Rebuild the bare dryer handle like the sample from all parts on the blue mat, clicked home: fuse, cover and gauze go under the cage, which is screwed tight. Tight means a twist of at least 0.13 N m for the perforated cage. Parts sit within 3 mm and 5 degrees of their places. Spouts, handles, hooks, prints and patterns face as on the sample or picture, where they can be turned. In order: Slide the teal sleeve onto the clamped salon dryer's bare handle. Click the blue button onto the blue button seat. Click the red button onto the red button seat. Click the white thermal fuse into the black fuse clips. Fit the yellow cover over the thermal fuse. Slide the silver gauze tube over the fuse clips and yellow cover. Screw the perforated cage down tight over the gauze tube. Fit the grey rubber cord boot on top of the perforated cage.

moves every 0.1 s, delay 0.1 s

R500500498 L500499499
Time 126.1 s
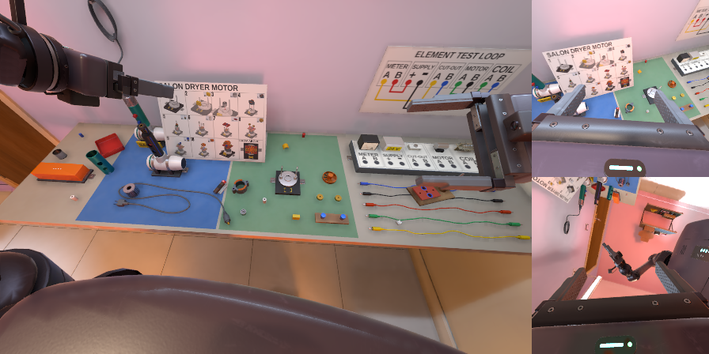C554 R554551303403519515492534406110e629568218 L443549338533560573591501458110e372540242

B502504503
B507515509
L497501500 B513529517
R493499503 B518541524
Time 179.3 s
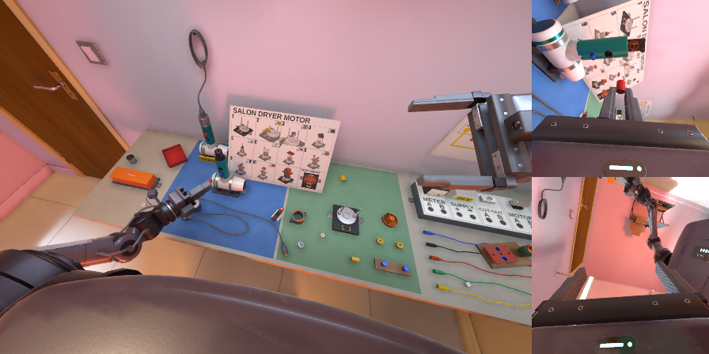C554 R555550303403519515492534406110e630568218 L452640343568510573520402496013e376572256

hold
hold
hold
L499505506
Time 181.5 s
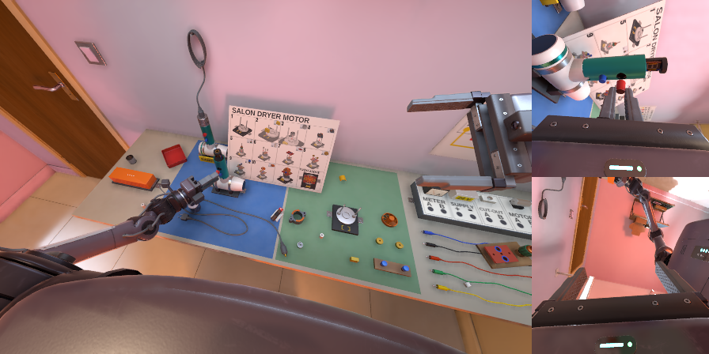C554 R554550303403519515492534406110e629568218 L454647359568510573520402496013e382587258

L503500508
L502499508
L501499507
hold
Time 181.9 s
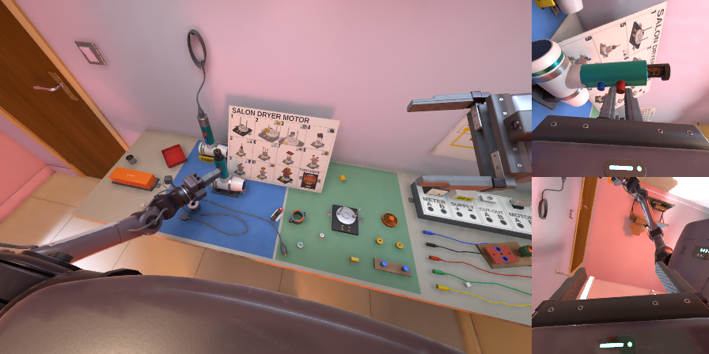C554 R554550303403519515492534406110e629568218 L455648362568510573520402496013e383589259

L501499502
L501499502500500500500
hold
L501499503
L503499510
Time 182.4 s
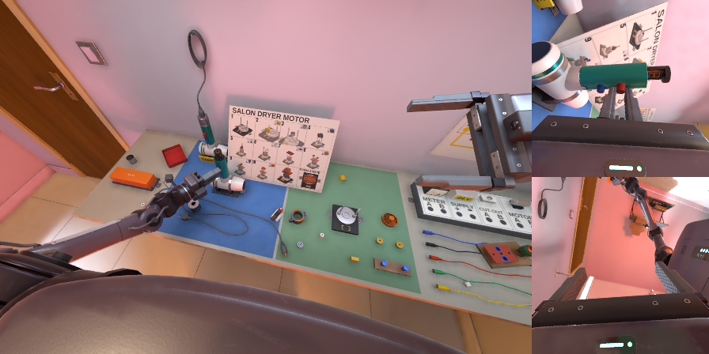C554 R554551303403519515492534406110e629568218 L455648364568511572520402496013e384589260

L504499516
L504499519
L504499519
L504499519
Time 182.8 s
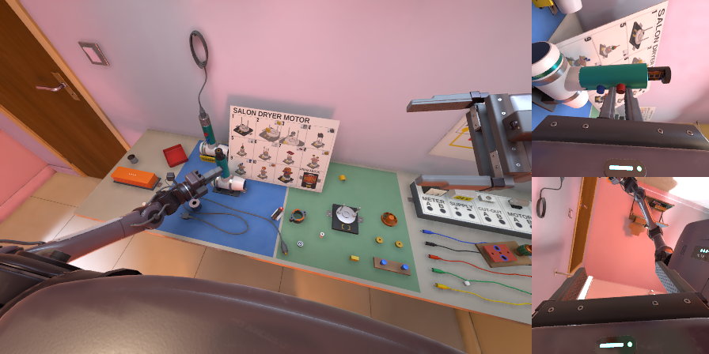C553 R554550304403519515492534406110e630568221 L456648367570510571519402496013e385591264

hold
hold
hold
L502499508
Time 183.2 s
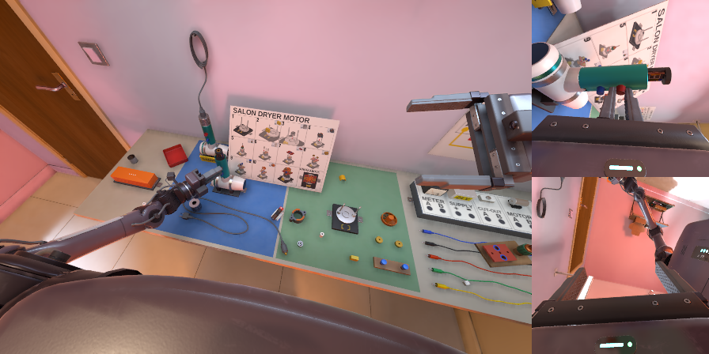C553 R554550304403519515492534406110e630568221 L456648367570510571519402495013e385591264

L500499500
L500499498
L501499497
hold
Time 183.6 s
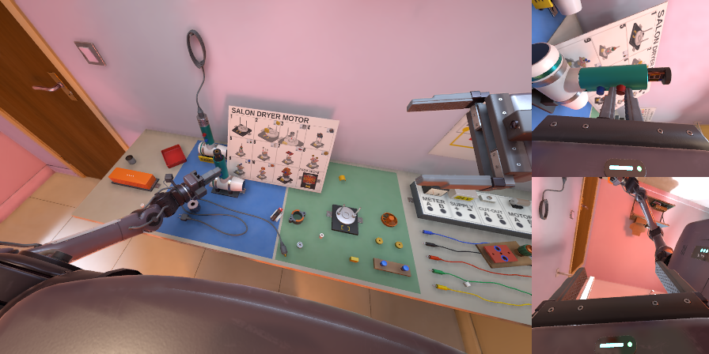C554 R554551303403519515492534406110e629567218 L455648364568510572519402495013e384589259

hold
hold
hold
L500499497500500500512
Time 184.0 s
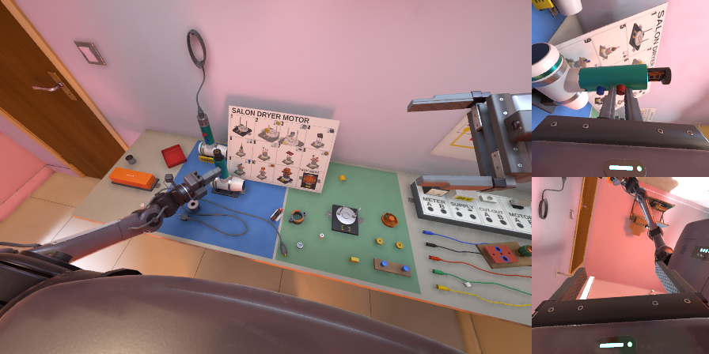C554 R554550303403519515492534406110e629568218 L455648364568510572520402496013e384589259

hold
hold
hold
hold
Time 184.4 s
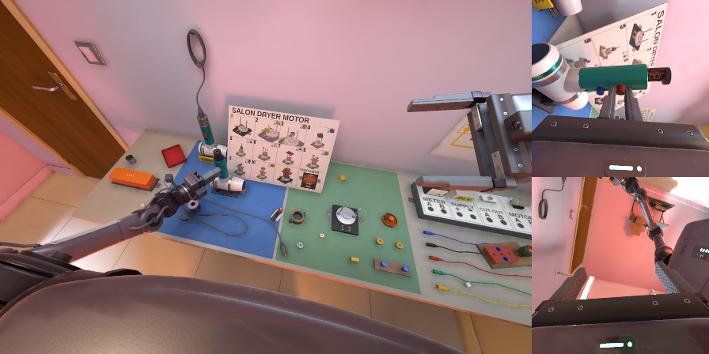C554 R554550303403519515492534406110e629568217 L455648364568510572520402495015e384589259

hold
R501500499499501500460 L499500498
R504504506496503501460 L498500491498500500500
R508509512492505502460 L496500482496499501500
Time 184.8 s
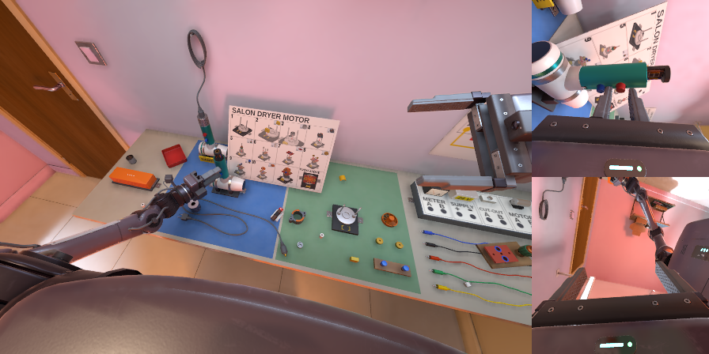C554 R554551304403519516491533406110e629568218 L455648363568511572520402496025e383589259

R513513516489508502500 L493499479492497504500
R516515519487510502500 L491499480487495505500
R516517520486510502460 L489496483485493506500
R517519520485510502460 L487493486485493506500
